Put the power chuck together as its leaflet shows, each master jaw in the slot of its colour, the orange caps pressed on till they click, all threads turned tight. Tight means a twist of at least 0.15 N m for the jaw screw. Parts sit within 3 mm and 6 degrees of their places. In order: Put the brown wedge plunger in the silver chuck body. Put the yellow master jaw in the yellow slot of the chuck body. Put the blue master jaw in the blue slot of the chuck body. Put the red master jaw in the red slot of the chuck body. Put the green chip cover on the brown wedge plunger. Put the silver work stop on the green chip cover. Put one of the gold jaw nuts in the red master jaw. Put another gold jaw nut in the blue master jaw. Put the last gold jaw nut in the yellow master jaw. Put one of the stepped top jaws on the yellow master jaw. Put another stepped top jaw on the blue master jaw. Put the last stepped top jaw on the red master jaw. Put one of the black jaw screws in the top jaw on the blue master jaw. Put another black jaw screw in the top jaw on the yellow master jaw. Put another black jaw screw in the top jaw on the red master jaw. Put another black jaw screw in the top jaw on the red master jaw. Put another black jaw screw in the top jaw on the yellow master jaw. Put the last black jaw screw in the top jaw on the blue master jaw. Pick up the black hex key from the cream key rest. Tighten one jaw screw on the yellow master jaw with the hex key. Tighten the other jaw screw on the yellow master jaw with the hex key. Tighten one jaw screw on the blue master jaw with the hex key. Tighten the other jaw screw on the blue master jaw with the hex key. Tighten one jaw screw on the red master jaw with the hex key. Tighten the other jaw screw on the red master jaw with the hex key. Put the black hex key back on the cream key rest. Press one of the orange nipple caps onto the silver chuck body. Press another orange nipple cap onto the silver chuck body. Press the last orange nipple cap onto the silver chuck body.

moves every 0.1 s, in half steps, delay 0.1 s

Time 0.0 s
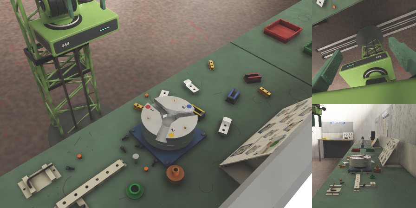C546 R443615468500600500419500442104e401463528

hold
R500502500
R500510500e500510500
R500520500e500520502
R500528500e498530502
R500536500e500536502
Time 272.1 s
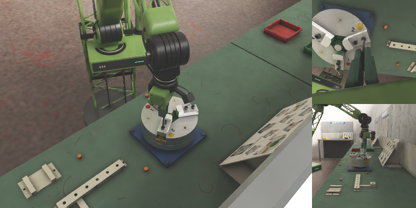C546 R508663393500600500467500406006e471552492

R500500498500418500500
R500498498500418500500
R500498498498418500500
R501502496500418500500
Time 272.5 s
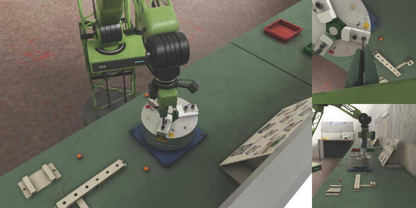C546 R508663393500600500527500404006e471552491

R500500498500420500500
R502500498500420500500
R502498500500418500500
R502502498500430500500
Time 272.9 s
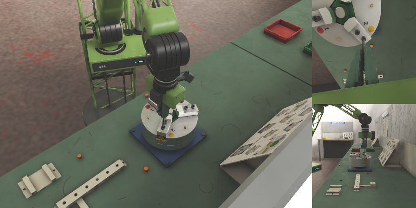C546 R508663393500600500577500436006e471552491

R500510498500462500500
R500512500
R500512500
R500510500
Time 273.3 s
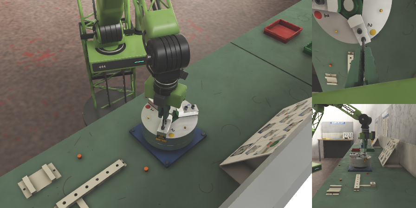C546 R509664392500600500590500457006e471552490

hold
hold
R500500502500532500500
R498500502500566500500
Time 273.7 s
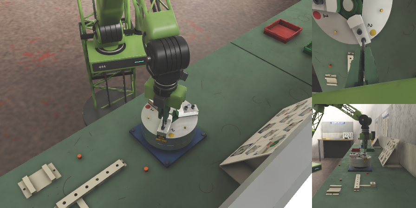C546 R509665392500600500589500454006e472553490

R498500502500580500500
R500500502500582500500
R500500502500580500500
R500500502500580500500
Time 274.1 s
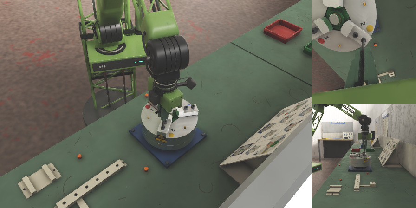C546 R508665393500600500549500413006e471552490

R500500502500580500500
R500500502500580500500
R500500502500580500500
R502500502500582500500
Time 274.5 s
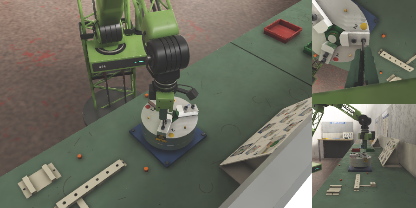C546 R508665393500600500491500400006e471552491

R502500502500582500500
R502500502500580500500
R502500502500580498500
R502500502500580498500
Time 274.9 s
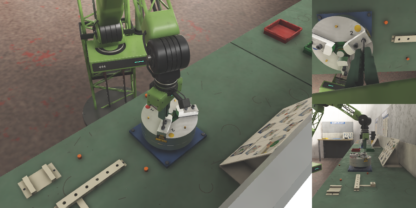C546 R508665394499600500436500423006e472552491

R502500502500580500500
R502500502500582500500
R502500500500582500500
R502500500500580500500
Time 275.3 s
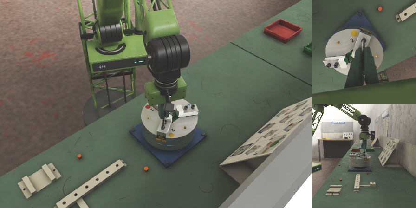C546 R509665394500600500404500473006e472552491

R504500501500580500500
R504500501500580500500
R502500498500580498500
R502500498500582498500
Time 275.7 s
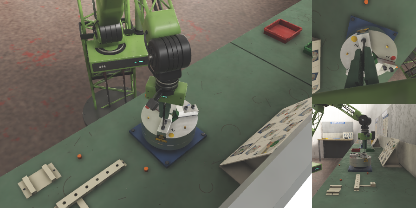C546 R509665394500600500405500532006e472552491

R502500498500582500500
R502500498500580500500
R500500498500580500500
R500500498500582498500
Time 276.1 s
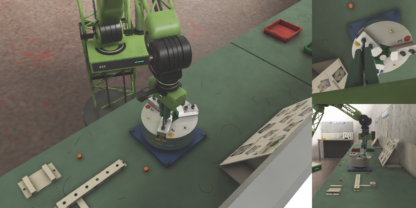C546 R510666393500600500440500580006e472552491

R502500498500582500500
R500500498500580500500
R500500498500580500500
R498500498500580500500
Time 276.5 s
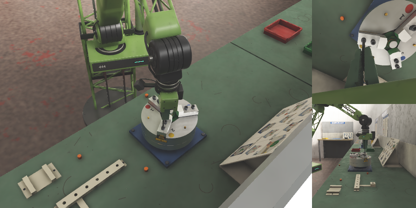C546 R510666393500600500496500600006e472553490

R500500498500580500500
R500500498500580500500
R498500498500582500500
R498500498500582500500
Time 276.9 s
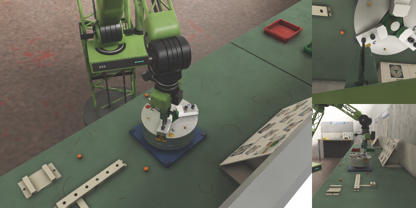C546 R510666393500600500553500585006e472553490

R498498500500578500500
R500496500500546500500
R500492500500508500500
R500488500
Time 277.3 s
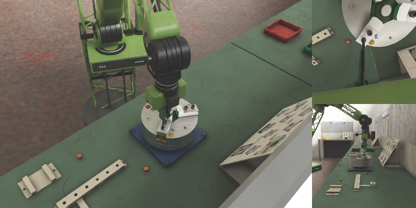C546 R509665392500600500584500555006e472553490

R500486500500494500500
R500490500500470500500
R502496500500440500500
R502498500500424500500
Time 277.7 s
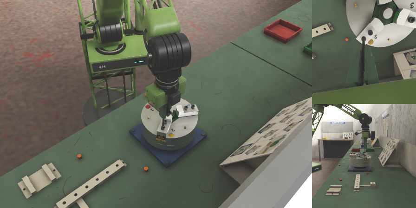C546 R509663392500600500573500568006e472552491

R502500500500420500500
R502500502500418500500
R502500502500418500500
R500500502500420500500
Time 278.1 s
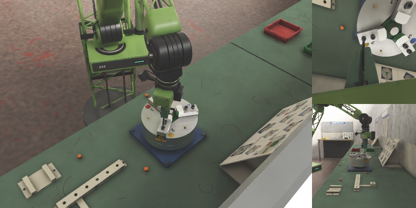C546 R510663393500600500522500598006e472552491

R500500502500420500500
R500500502500418500500
R500500502500418500500
R500500502500420500500
